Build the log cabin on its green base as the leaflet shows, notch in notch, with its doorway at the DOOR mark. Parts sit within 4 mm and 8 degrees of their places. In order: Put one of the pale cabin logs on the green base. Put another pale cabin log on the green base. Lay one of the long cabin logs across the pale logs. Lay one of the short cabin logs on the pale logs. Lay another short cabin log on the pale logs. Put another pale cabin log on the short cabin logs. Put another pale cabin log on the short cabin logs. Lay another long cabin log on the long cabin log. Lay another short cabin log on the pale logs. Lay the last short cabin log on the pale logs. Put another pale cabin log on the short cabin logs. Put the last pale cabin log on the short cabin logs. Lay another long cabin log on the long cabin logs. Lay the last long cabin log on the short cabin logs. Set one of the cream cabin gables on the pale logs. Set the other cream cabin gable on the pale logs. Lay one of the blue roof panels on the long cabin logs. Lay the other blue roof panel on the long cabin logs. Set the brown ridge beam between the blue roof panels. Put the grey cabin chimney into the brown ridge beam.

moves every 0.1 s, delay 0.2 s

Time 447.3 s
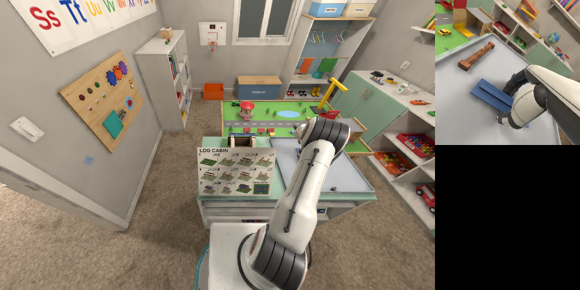C548 R654701403500600500600500499056t522527677i534604678m509604678r486557594l470555585e578573329 E500548

Rt500509498i499497499m500498499r500501497l500501498
Rt501515497i499495499m499495498r500500496l501501496
Rt501516497i499493499m499493498r500500496
Ri499492499m500492498r500500496l501501496
R497493500500501500500r500500496l501501497
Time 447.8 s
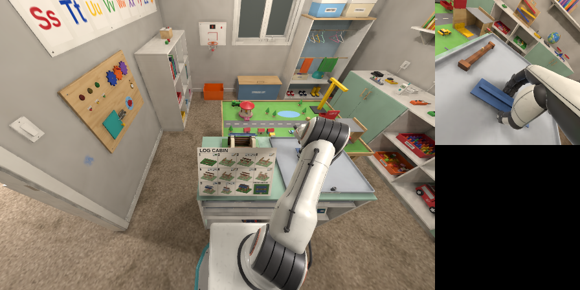C548 R654701403500600500600500499052t521529676i533602678m509602678r486557592l470556582e578573329 E500548

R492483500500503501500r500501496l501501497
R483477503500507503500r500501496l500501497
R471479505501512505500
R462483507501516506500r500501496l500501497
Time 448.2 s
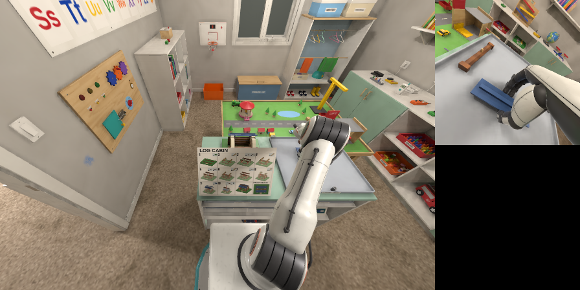C548 R652697404499600500600501497051t521530676i533602678m509602678r486557587l470557578e576571328 E500548

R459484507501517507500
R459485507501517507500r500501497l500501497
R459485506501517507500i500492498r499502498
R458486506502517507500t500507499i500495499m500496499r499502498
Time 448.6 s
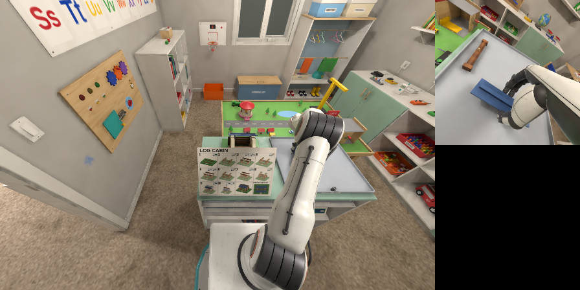C548 R638690407492600503597509475051t522530676i533602678m509602678r486558582l470559574e570568329 E500548

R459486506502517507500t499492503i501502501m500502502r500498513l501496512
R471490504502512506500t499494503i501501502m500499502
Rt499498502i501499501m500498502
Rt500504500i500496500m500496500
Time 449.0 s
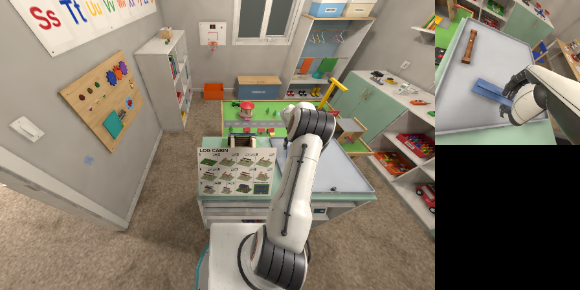C548 R622684410485598509587517454026t522545674i533593676m509593676r486560581l469559573e564566330 E500548

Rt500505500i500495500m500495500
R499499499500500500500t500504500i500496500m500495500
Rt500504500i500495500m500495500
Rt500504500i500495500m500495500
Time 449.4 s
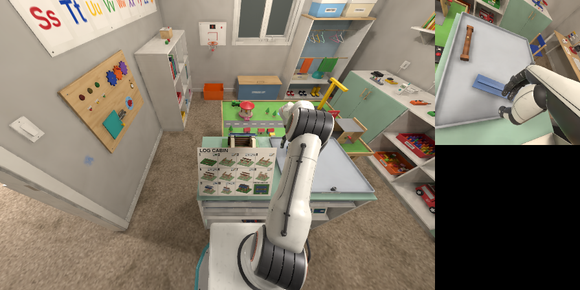C548 R617683411482598512583521449027t522543676i534591678m509591678r486557593l470555585e564566330 E500548

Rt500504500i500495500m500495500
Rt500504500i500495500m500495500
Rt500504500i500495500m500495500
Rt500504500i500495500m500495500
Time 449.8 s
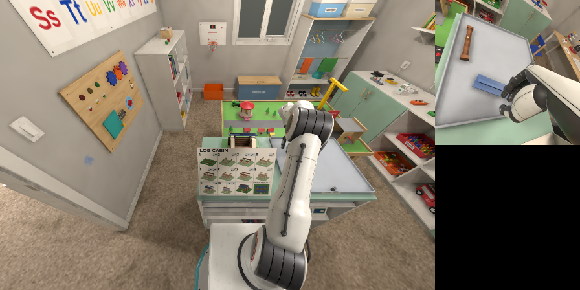C548 R616683411483598512583521448016t522548677i534585678m509584678r486557593l470555585e564566330 E500548

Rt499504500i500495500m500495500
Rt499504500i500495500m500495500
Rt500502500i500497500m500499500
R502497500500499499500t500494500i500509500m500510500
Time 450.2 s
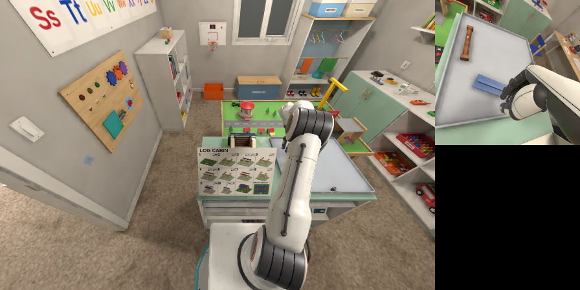C548 R616683411483598512583521448006t522552677i534579678m509578678r486557593l470555585e564566330 E500548

R505494501499498498500t500487500i499513499m500516500
R511498501498495496500t500483500i499514499m500518500
R519508502496492493500t500482500i500518500m500517500
R523515503495491492500t500483500i501520501m500517500
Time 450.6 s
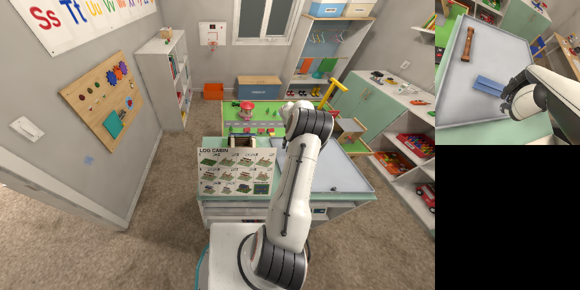C548 R618682411484598511584519450015t521548677i534584678m509585678r486557593l470555585e564566330 E500548

R523517503496490491500t500487500i501516501m500513500
R519514502497492492500i500508500
R515511501498494494500
R509505501500496496500
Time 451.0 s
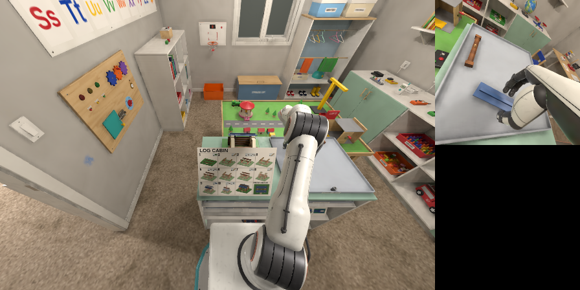C548 R626686412492600503591509459055t521529677i534605678m509605678r486557593l470555585e565572334 E500548

R503502499
R500499499
R499499499500500499500
hold
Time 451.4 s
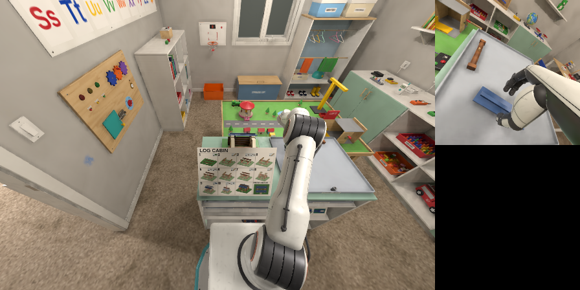C548 R632691413499600500594501467065t521524677i534609678m509609678r486557594l470555585e566574335 E500548

hold
R500503498
R500510498
R500515498
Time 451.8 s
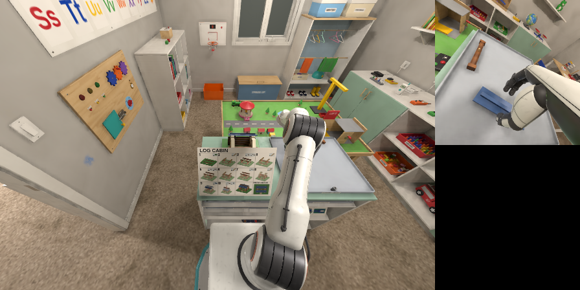C548 R632691413500600500594500467065t521524677i534609678m509609678r486557594l470555585e566574335 E500548

R499515499
R499514499500500500500
R499513499
R500508499
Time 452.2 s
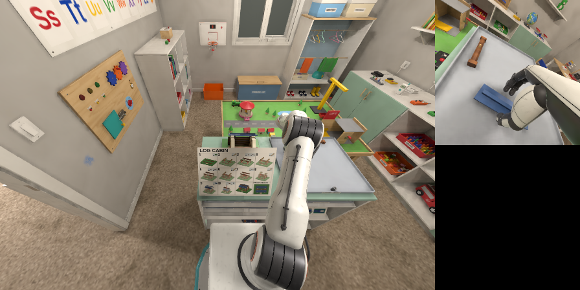C548 R632697412500600500594500467065t521524677i534609678m509609678r486557594l470555585e567577337 E500548

R500503499
hold
hold
Rt500504500i500497500m500497500
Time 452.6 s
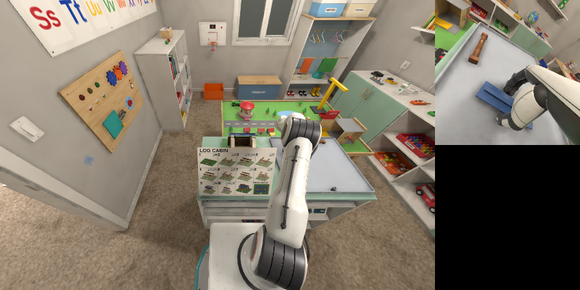C548 R632701412500600500594500467065t521523677i534609678m509609678r486557594l470555585e567580338 E500548

Rt500506500i500495500m500495500
Ri500495500m500495500
Rt500505500i500495500m500495500
Rt500504500i500495500m500495500
Rt501500500i500499500m500499500
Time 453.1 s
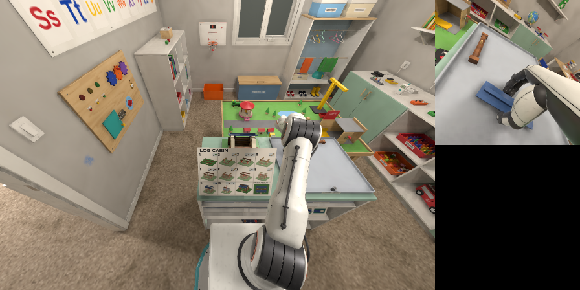C548 R632701412499600500594500467055t521528677i534604678m509604678r486557594l470555585e567580338 E500548

Rt501506499i500498500m500498499r500500499l500500499
Rt501513498i499496499m500496498r500500496l501500496
Rt501516497i499494499m500494498
Rr500500496l501501496
R499497499t501515497i499492498m499492498r500500496l501501496
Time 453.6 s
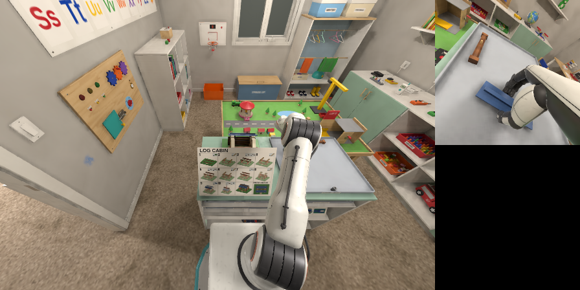C548 R632701412500600500594500467052t521530677i533603678m509603678r486557591l470555582e567580338 E500548

R500487499r500500496
R500475499r500501496l500501497
R500468499i500492499r500501496l500501497
R498466500500501500500
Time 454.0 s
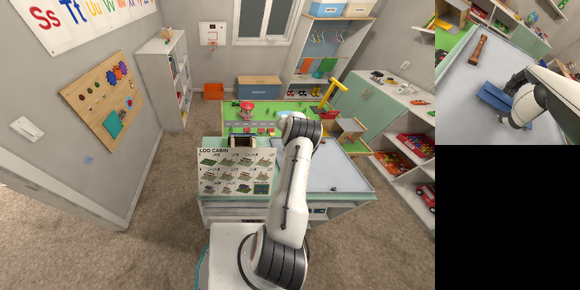C548 R632697412500600500594500467051t521530676i533602678m509602678r486557586l470556578e567579337 E500548

R492466500500504502500r499501497l500501497
R485468501501506503500
R477475502502510504500r499502498l500501498
R471482503502513506500
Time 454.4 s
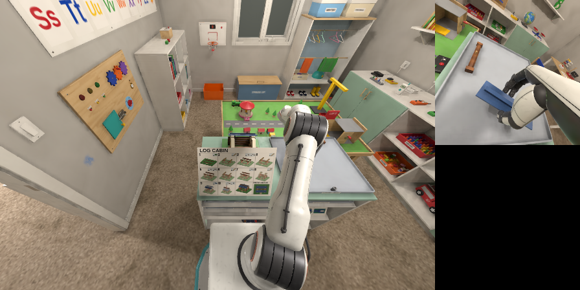C548 R630683413498600501593502463051t521530676i534602678m509602678r486558582l470558574e565571334 E500548

R467487503502514507500
R466490503503515507500t500515498r500502499l500501499
R464492503504515507500
R464493502504515507500
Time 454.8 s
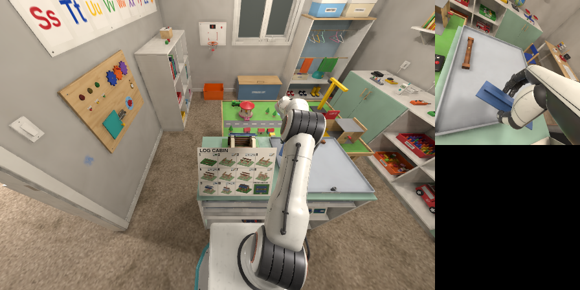C548 R619676414492600505585510448051t521530676i534602678m509602678r486560580l469559573e562569333 E500548

R463492501505516507500
R463492500505516506500
R463493499506516506500
R463493498506515506500
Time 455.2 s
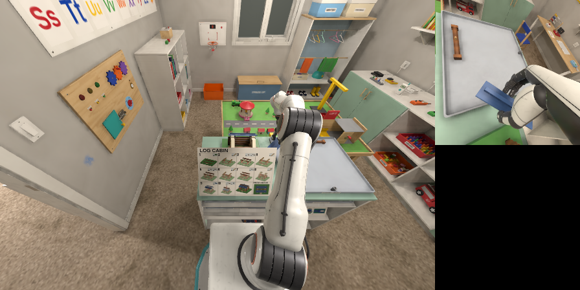C548 R601672417485597517567522429051t521530677i534602678m509602678r486561580l469560572e558566333 E500548

R464493496506515505500
R463493496506516505500
R462493494507516505500
R463492493507515504500
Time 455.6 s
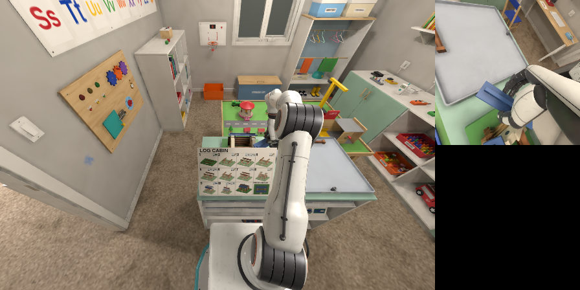C548 R587669417484595528549532419051t521530677i534602678m509602678r486561580l469560572e553560329 E500548

R463492492507515504500
R463493492507515503500
R461493491507515503500
R462493491507515502500
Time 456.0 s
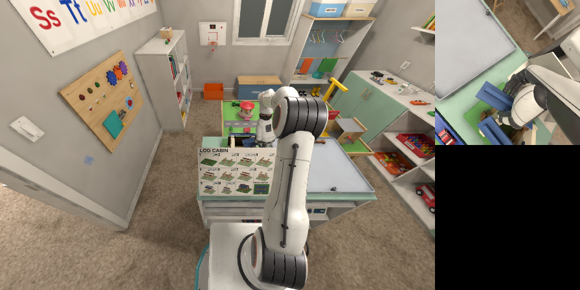C548 R568666415489589544524545414051t521530677i534602678m509602678r486561580l469560572e548552322 E500548

R464495491507515502500
R466500493507513502500
R477509495504508501500
R489515497502504501500
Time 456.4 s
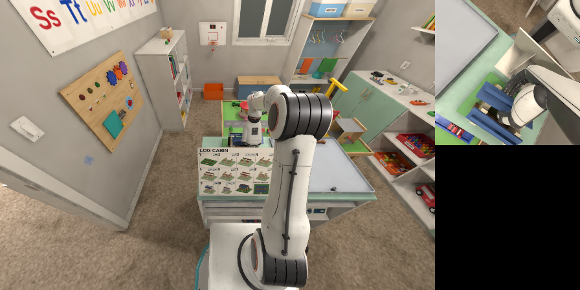C548 R552664413499583555503555417051t521530677i534602678m509602678r486561580l469560572e542545314 E500548

R497511498
hold
hold
hold
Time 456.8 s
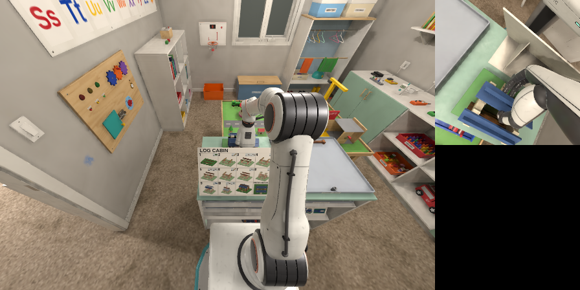C548 R548669412503582558497558418051t520530677i534602678m509602678r486561580l469560572e539544314 E500548

R502505498501500501500
R502510498501500502500
R502512498
R501509499
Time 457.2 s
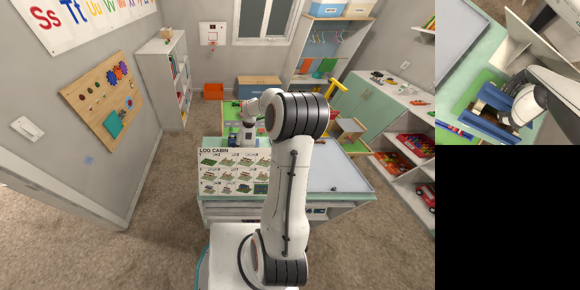C548 R548670412502581558497558419051t520530677i534602678m509602678r486561580l469560572e540544314 E500548

R500505498t502516497m500493499
hold
hold
hold
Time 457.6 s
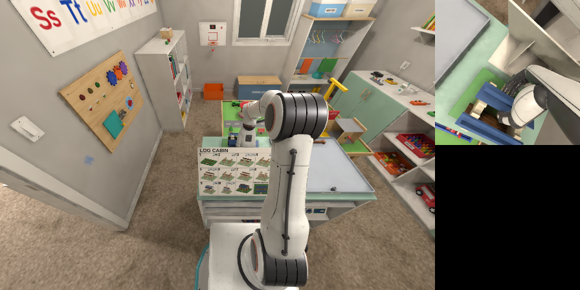C548 R548673412501581558496558419051t521529677i534601678m509602677r486561580l469560572e540545315 E500548

R501498500
R501494500
R501491500
R500491499
R500494499
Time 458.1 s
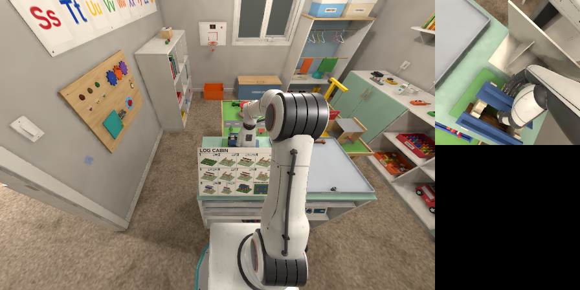C548 R548671412501581558496558419051t521530677i534602678m509602678r486561580l469560572e540545314 E500548

hold
hold
hold
R500503499501500499500
R500507499502500499500
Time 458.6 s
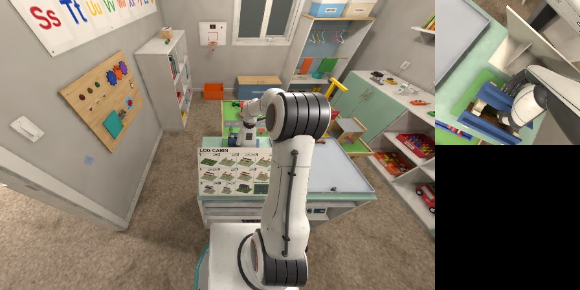C548 R548670412501581558496558419051t521530677i534602678m509602678r486561580l469560572e540544314 E500548

R500508498
R501506498
R500503499
R500501499
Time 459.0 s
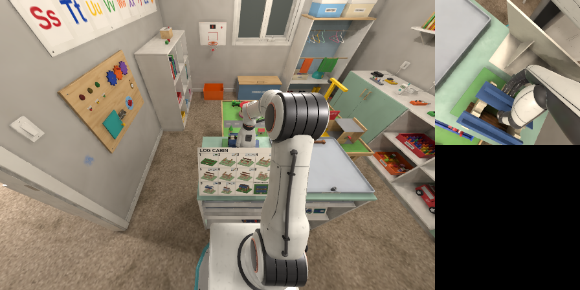C548 R548672412502580560497560420051t521530677i534602678m509602678r486561580l469560572e540544314 E500548

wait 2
Rt501512498i499495499m500495498
Rt500504500i500498500m500498500
Rt500499500i500501500m500501500
Rt500499500m500502500
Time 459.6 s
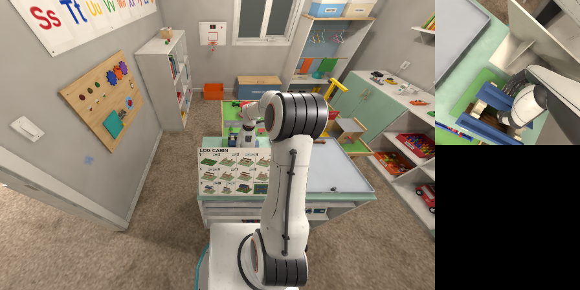C548 R548673412502580559497560420051t521530677i534602678m509602678r486561580l469560572e540545315 E500548

Rt500499500i500502500m500502500
Rt500498500i500503500m500503500
Rt500495500i500506500m500506500r500499502l500499502
Rt501490500i500510500m500510500r500500505
Rt501487500i500514500m500514500r500497508l501497507
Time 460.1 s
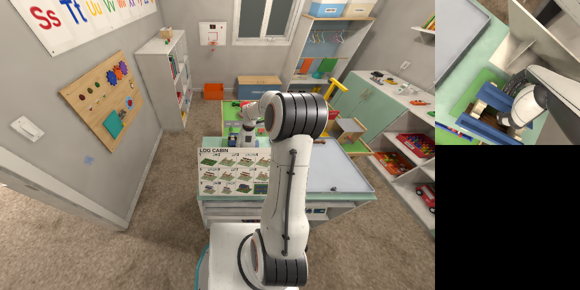C548 R548674412502580559497560420057t521526677i534604678m509605678r486561580l469560572e540545315 E500548

Rt500485500i500516500m500516500r500498505l501499504
Rt500484500i500517500m500516500r500500503l501498507
Rt500488500i500512500m500512500r500500503l501499506
Rl501499505
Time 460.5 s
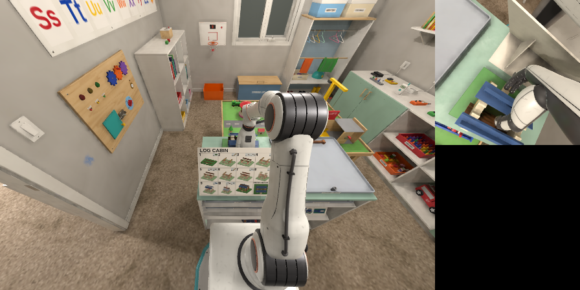C548 R548674412502580560497560420087t521512677i534621678m509621678r486558587l469557578e540545315 E500548

Rr500500503
Rr500500503l501500501
Rr500499502
Rr500499502
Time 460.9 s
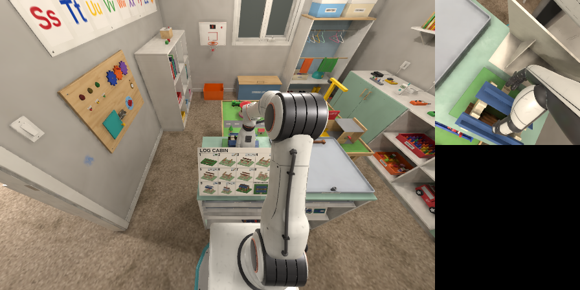C548 R548674412502580560497560420111t521500677i534632678m509633678r486559590l470556584e540545315 E500548

Rr500499501
R501497499r500499501
R500490496
R500480493
R500471494
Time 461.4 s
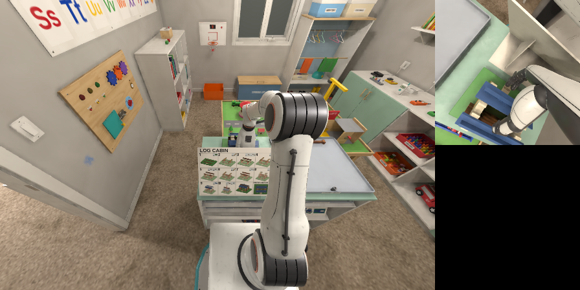C548 R548673412502580560497560420111t521500677i534632678m509633678r486557593l470556584e540545314 E500548

R502467498500499500500
R510470504498495500500
R519477508497491499500
R526489511496487499500
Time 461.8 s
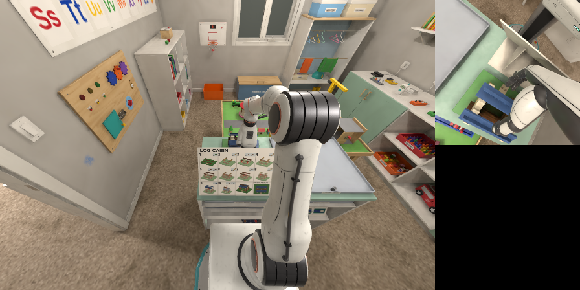C548 R548662410501580560497560420111t521500677i534632678m509633678r486557594l470556584e540541308 E500548

R529498513495485499500
R532504514495484499500
R532508515495484498500
R532509515495483498500
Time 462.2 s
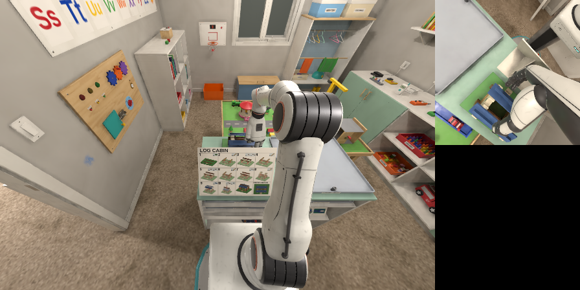C548 R556656414492583555511556418111t521500677i534632678m509633678r486557594l470556584e544543312 E500548

R532509515496483498500
R532508514497483497500
R532509514496483496500
R531509514496484496500
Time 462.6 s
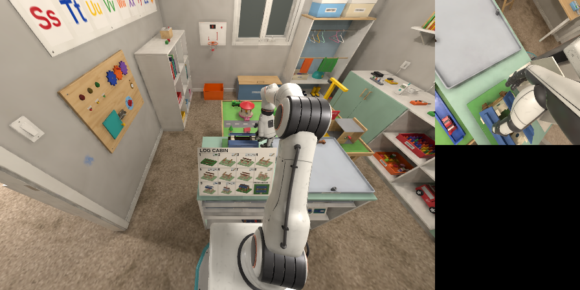C548 R569660419480588544533548419111t521500677i534632678m509633678r486557594l470556584e549552322 E500548

R530509515497483496500
R531508515497483496500
R530508515498484496500
R530509515498483495500
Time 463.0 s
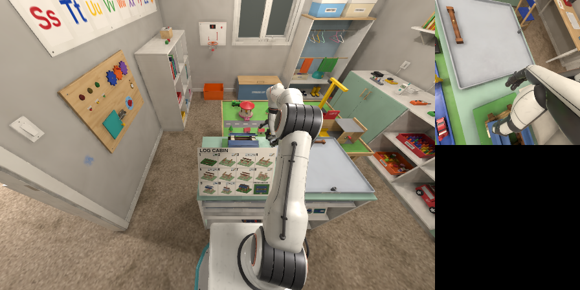C548 R585665426473592530559540429111t521500677i534632678m509633678r486557594l470556584e554562331 E500548

R530509514498483495500
R529508515499483495500
R530508515499483494500
R530509515499483494500
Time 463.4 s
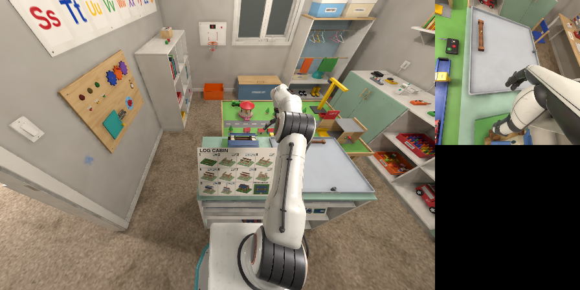C548 R596668431472594519575534443111t521500677i534632678m509633678r486557594l470556584e559574337 E500548

R529509515499483494500
R529508514500483494500
R529508514501484494500
R529508514501484494500
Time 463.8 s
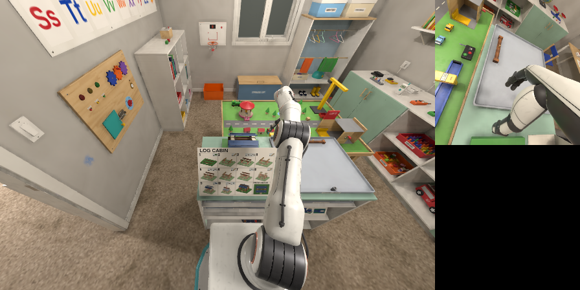C548 R610673437475597508590526465111t521500677i534632678m509633678r486557594l470556584e563586342 E500548

R527509514501484494500
R520512511501488496500
R513513508502492497500
R506508504502496498500
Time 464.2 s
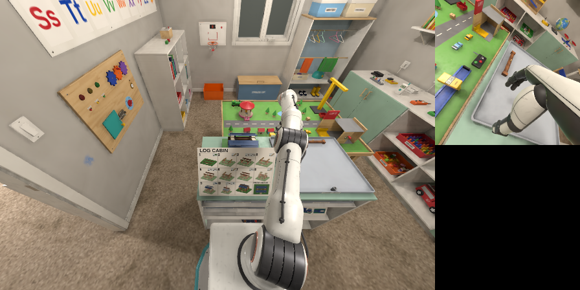C548 R624678443482598500598517492111t521500677i534632678m509633678r486557594l470556584e567596344 E500548

hold
R499499500
hold
hold
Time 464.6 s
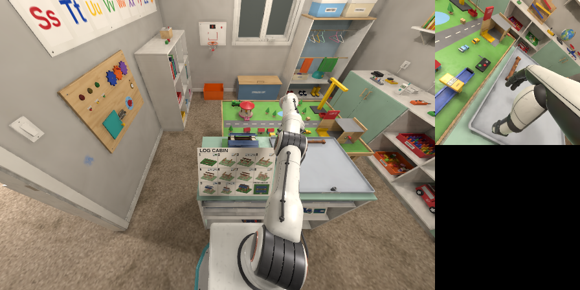C548 R629682445485599499599515500111t521500677i534632678m509633678r486557594l470556584e568600344 E500548

hold
R498498500
hold
hold
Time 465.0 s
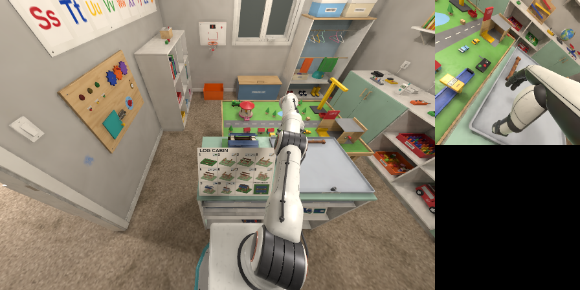C548 R628682445485599500599515500111t521500677i534632678m509633678r486557594l470556584e568600344 E500548

hold
B500497500
B500489500
B499477500
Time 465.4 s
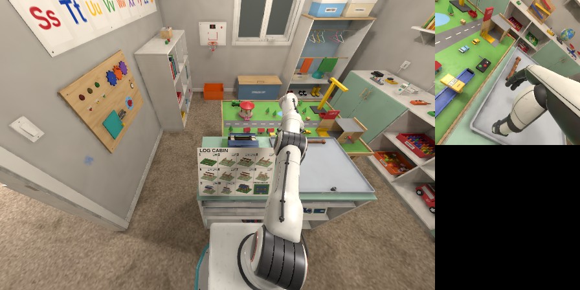C548 R628682445485599500599515500111t521500677i534632678m509633678r486557594l470556584e568600344 E500548

B499464500
B499454500
B499446500
B499440501
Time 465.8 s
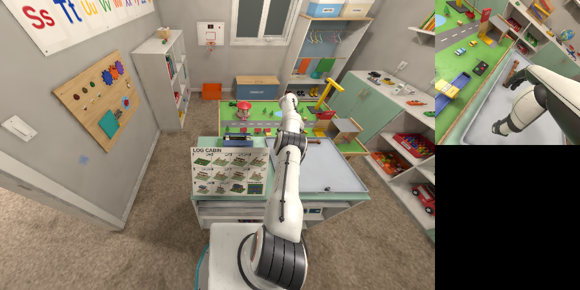C548 R628681445486599500599514499111t521500677i534632678m509633678r486557594l470556584e566600344 E500548

B499438501
B499437500
B499439500
B499444500
